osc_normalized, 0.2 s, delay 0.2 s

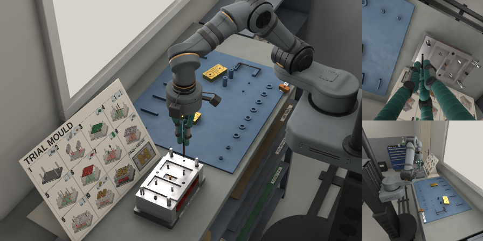R 409 339 169, 0 0 -100, -90 43 0, 8. Base. Camera -127 1411 1331, 34 -66 -67, -89 -45 -1

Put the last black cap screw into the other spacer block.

[-0.005, -0.002, -0.033, 0.000, 0.000, 0.000, 0.99, 0.000, 0.000, 0.000]
